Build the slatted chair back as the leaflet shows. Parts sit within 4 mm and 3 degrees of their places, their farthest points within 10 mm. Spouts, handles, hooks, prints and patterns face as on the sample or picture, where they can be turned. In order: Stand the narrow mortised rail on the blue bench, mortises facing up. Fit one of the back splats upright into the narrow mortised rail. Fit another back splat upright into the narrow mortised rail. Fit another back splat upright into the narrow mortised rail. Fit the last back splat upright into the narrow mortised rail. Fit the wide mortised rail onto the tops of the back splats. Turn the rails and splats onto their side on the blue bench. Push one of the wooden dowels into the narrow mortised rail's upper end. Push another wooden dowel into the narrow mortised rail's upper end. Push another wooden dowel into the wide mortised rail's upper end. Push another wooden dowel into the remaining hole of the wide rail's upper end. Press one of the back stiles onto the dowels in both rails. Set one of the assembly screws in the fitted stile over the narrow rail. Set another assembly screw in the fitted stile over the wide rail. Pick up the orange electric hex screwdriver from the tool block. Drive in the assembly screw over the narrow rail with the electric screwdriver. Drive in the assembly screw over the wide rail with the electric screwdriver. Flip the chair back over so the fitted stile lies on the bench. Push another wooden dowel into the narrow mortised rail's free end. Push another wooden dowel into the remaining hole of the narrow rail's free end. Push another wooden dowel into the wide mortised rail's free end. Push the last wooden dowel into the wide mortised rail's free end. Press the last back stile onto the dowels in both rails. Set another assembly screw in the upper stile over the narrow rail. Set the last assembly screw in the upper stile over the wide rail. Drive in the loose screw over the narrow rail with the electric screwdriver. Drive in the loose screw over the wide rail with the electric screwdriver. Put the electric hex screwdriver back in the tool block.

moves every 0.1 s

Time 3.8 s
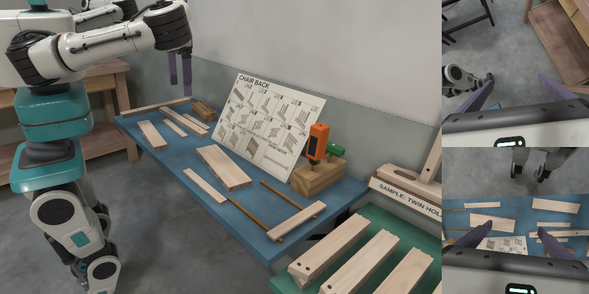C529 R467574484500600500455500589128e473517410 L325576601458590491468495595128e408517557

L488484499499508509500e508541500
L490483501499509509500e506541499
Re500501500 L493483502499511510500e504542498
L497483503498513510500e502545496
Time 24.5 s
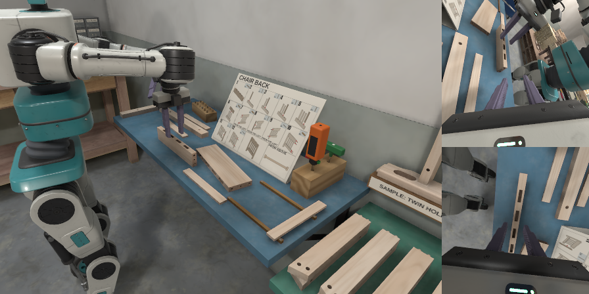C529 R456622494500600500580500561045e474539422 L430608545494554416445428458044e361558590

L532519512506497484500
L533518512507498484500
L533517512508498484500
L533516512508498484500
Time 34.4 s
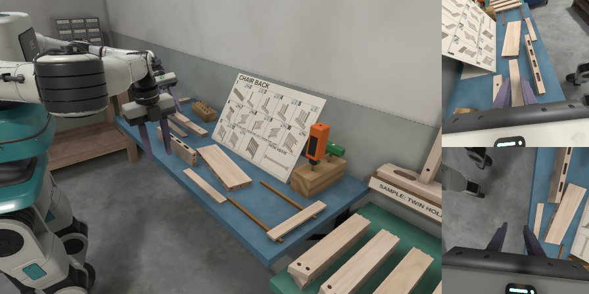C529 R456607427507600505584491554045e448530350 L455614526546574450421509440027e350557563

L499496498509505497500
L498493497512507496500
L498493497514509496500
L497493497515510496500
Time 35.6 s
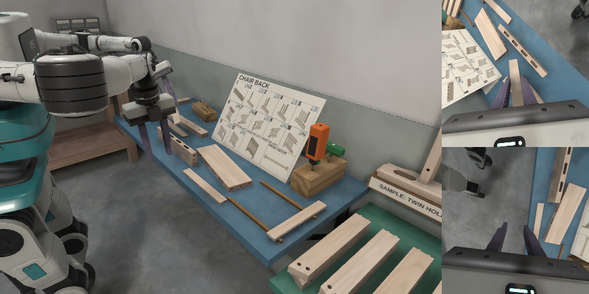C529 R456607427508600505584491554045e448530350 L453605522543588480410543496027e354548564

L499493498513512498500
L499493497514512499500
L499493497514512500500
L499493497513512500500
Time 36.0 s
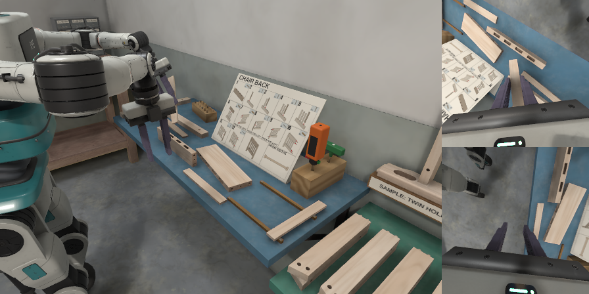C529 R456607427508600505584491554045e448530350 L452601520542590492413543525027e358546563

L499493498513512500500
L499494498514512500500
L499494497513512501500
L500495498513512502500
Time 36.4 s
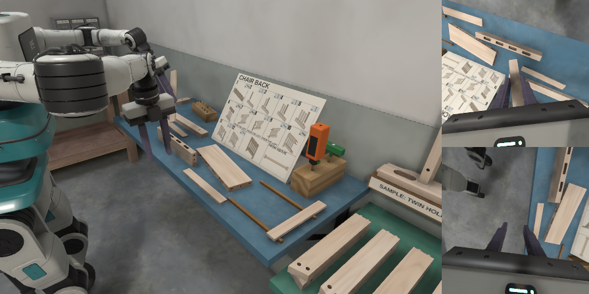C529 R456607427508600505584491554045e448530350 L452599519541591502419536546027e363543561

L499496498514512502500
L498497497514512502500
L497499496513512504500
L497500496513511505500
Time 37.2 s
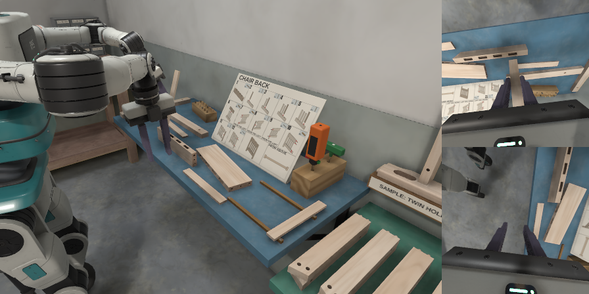C529 R456607427508600505584491554045e448530350 L449601516534591525439501579027e375538555

L499516499
L499511499
L499504500500500499500
L500500500
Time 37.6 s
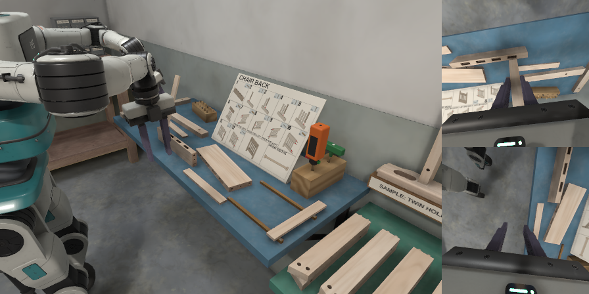C529 R456607427508600505584491554045e448530350 L449605516534591526439500579027e376540554

hold
hold
L498502496
L496504493501501501500
L497505495
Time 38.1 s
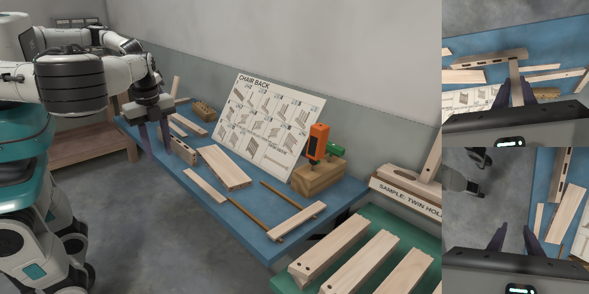C529 R456607427508600505584491554045e448530350 L448606514533591526440500580027e376541553

L499505498e502498499
L499505500
L500503500
L501502501500500499500
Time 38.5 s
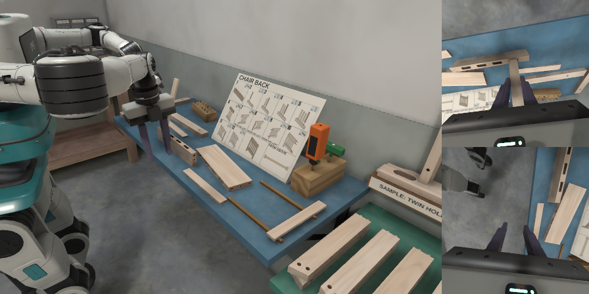C529 R456607427508600505584491554045e448530350 L448607514533591526440499580027e377540553

L501502501502500497500
L498501499505500493500
L494500496508500490500
L492499494509500488500
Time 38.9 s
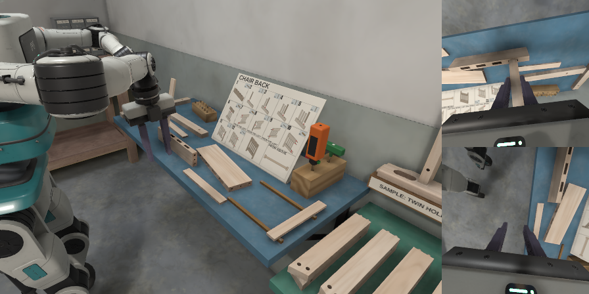C529 R456607427508600505584491554045e448530350 L447608513542585532440499580027e377541553

L491500493509500488500
L492503494508500489500
L493504494506500492500
L496504497503500496500
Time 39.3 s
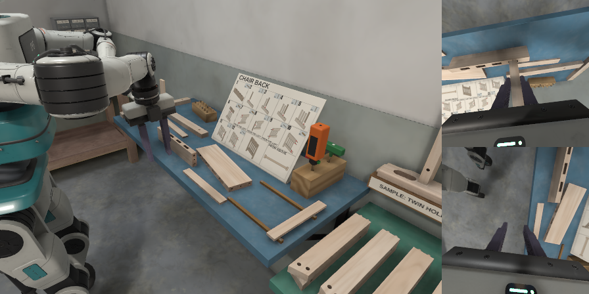C529 R456607427508600505584491554045e448530350 L443608510555573542440499580027e379545551

L499503499
L499503500
hold
L500501499
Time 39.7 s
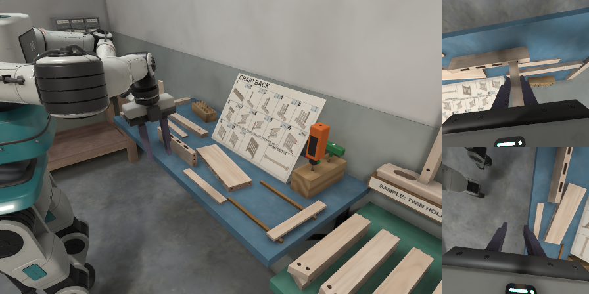C529 R456607427508600505584491554045e448530350 L443609510556572542440500580027e380546550

hold
L500501500
L500503500499500501500
L500507500
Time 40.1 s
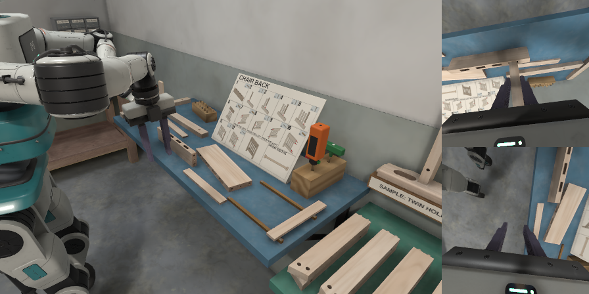C529 R456607427508600505584491554045e448530350 L443610510555572542440499580027e380546550

L500509499499500502500
L499511499
L499514499498500503500
L499517499
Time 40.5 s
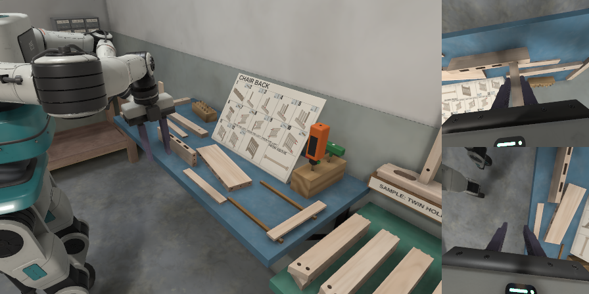C529 R456607427508600505584491554045e448530350 L443610510555571543439499579027e380546550

L499519499497501504500
L498522499496501505500
L498523499496501506500
L497524499
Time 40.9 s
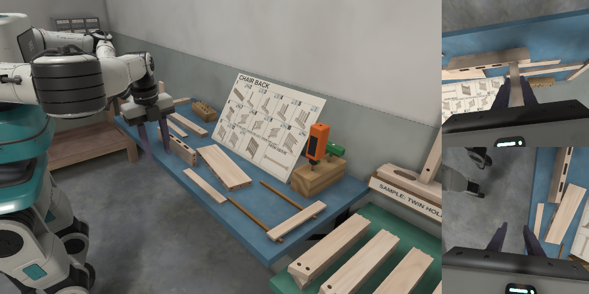C529 R456607427508600505584491554045e448530350 L443611510556571543439500579027e380547550

hold
L497522498
hold
hold
L498514499498501504500
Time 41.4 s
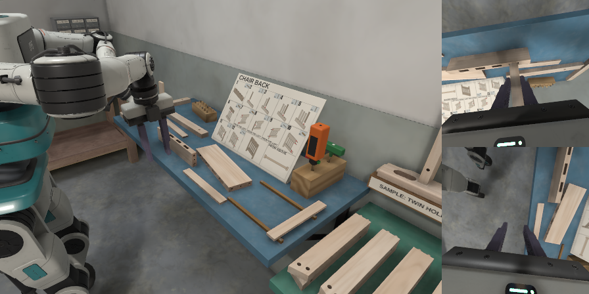C529 R456607427508600505584491554045e448530350 L443611510556571543439500579027e380547550

L498507499499501502514
L499505500499501502500
hold
hold
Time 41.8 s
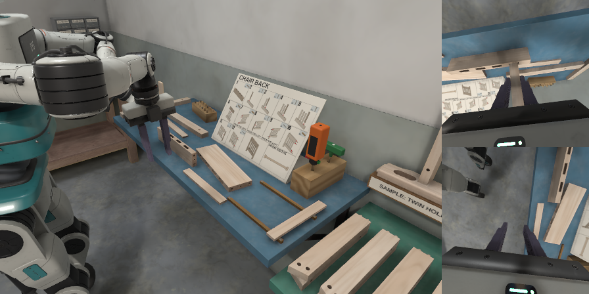C529 R456607427508600505584491554045e448530350 L443611510557570543440500580027e380547550

hold
hold
L499498499
L493488494501500500500
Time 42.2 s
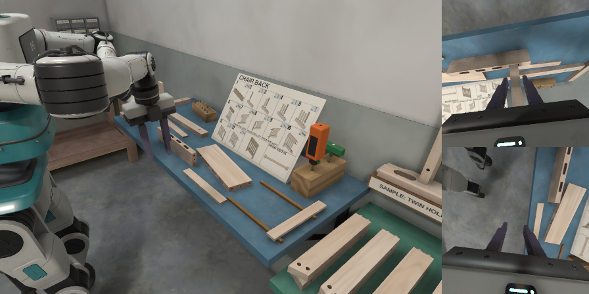C529 R456607427508600505584491554045e448530350 L443612510555572542440500580041e380547550

L485477490500500500460e506481497
L478469491496499503500e499473504
L475466495491499507500e487473512
L479462498488498509500
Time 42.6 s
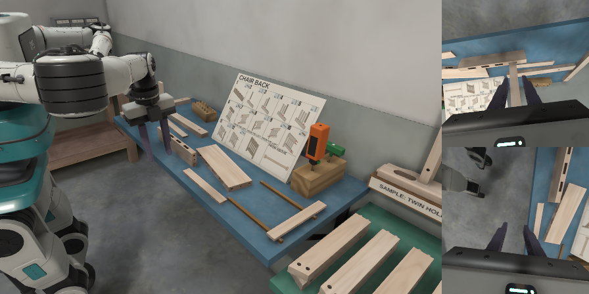C529 R456607427507600505584491554045e448530350 L434600506552577538439502579026e378538552

L485458498487497510500
L494454497488497510500
L502451497490497508500
L508450499492497507500
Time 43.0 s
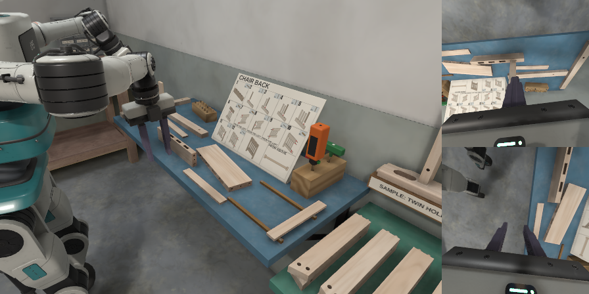C529 R456607427508600505584491554045e448530350 L431579505539588525435507576000e372527556

L513451502493498507500e500472495
L516455507493498508500e501470492
L517462511493498511500e502471490
L517480512493500513500e506480489
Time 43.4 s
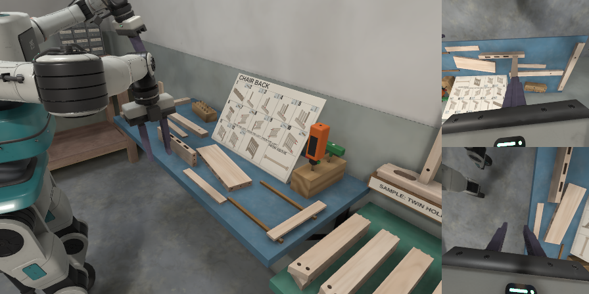C529 R456607427508600505584491554045e448530350 L437560508526595516432506573000e373514553

L516498510492501514500e511494490
L514513506492501514500
L511520503493501512500
L508518501495501509500
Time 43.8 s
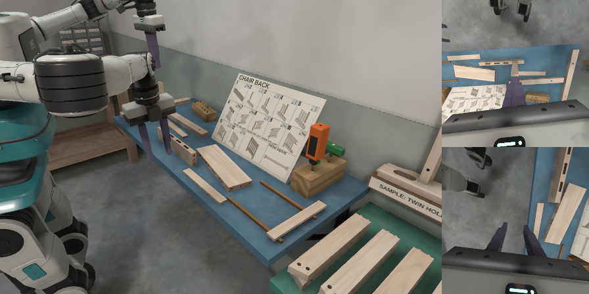C529 R456607427508600505584491554045e448530350 L443563511505600503433501574000e379515548

L505513500497501506500
L502507500
L501503500500500500500
hold
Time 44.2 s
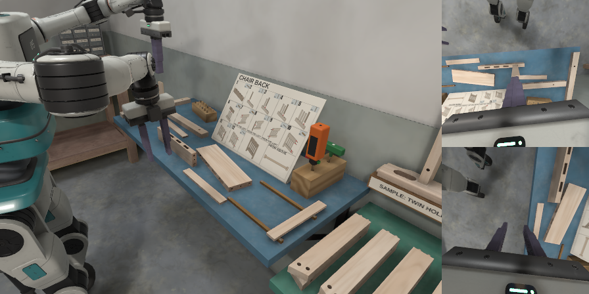C529 R456607427508600505584491554045e448530350 L444567511500600501433499575000e381517547

hold
hold
L500508500
L500515501
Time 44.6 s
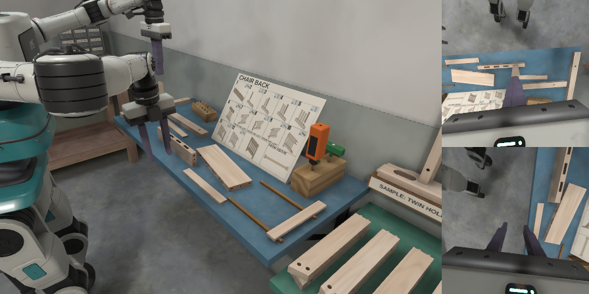C529 R456607427508600505584491554045e448530350 L444569511500600501433499574000e381518547

L500517501
L500513500
L500510500
L500508500
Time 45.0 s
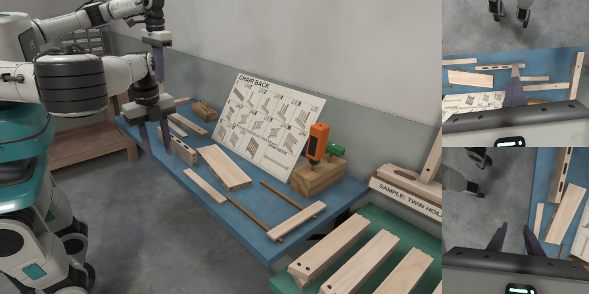C529 R456607427508600505584491554045e448530350 L444574511500600501433499574000e381521548

L500506500
L500505500
L499505500
L499508500
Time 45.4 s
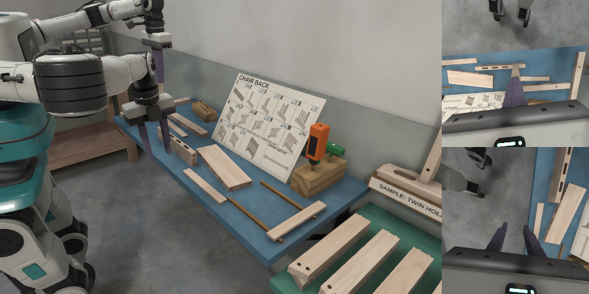C529 R456607427508600505584491554045e448530350 L444575511500600501433500574000e381521548

L500510501
L500513501
L500515501
L500516501
hold
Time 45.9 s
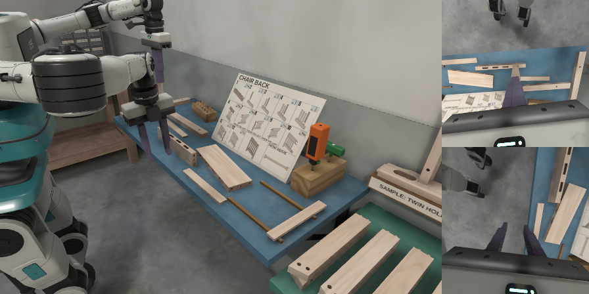C529 R456607427508600505584491554045e448530350 L444575511501600501433500574000e381522549

hold
L500512501
L500508501
L500503501
R502501501499500500509 L500498501
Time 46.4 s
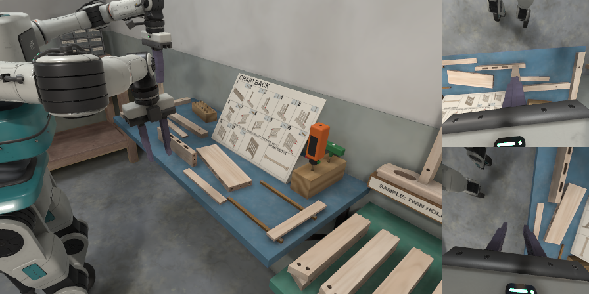C529 R456607427508600504584491554045e448530350 L444575511500600501433500574000e381522548

R508505501496500497500 L500491500
R516510501492499495500 L500486500
R522514502488499493500 L500486500
R526517502486499491500 L501489500
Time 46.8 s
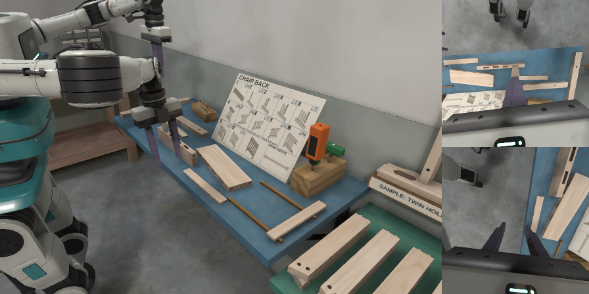C529 R464612428516598491583492556054e451530359 L444570511500600501433500574000e381519548

R528518502485499491500 L500494500
R528518502484499491500
R528517503484499491500
R529517503485499491500
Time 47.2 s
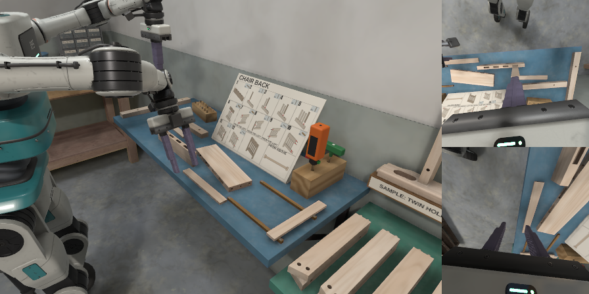C529 R477620429529590468581495559054e454533378 L444569511500600501433499574000e381519547

R528517503485499491500 L500500500
R528516503485499491500
R525515502486499492500
R522513502488499493500
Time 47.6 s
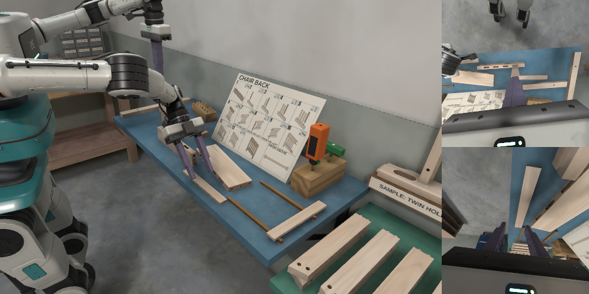C529 R487626430538579451580499560054e452539396 L444569511500600501433499574000e381519547

R517509502491499494500
R511506502494499496500
R505503501
hold
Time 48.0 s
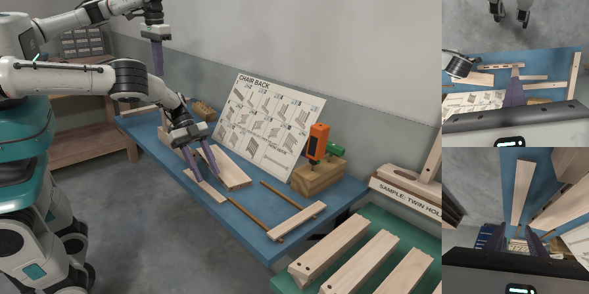C529 R492629431543571444580500561054e449544405 L444569511500600501433499574000e381519547

R500500500500500500500
hold
R500501500
hold
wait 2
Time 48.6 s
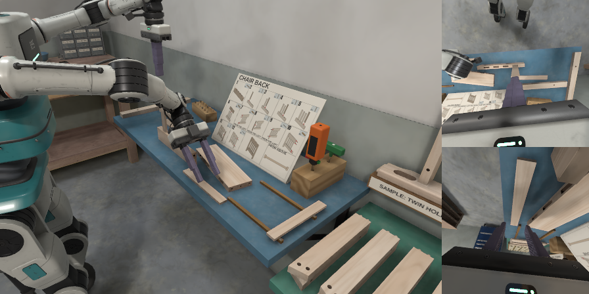C529 R492629431543571444580500561054e449544405 L444569511500600501433499574000e381519547

R499512500
R498523500
R498524500
R499518500
